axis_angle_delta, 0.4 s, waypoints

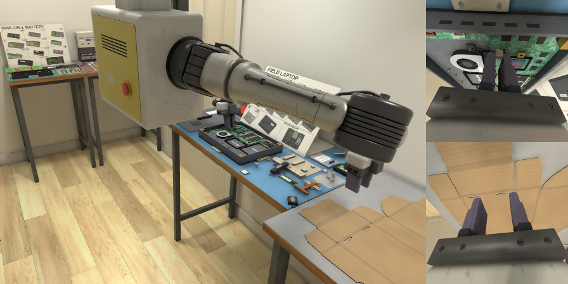R 386 -483 125, 0 0 -100, 100 -5 0, 38. L 482 172 49, -7 -25 -97, 97 -25 0, 9. Base. Camera -433 -840 624, 57 70 -44, 79 -62 3

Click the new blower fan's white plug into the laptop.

right position: 0.0 0.1 0.0
left position: -3.4 1.9 0.5; rotation: 0.01 -0.01 1.00 6.8; gripper: 0.7
base: 0.0 0.0 0.0
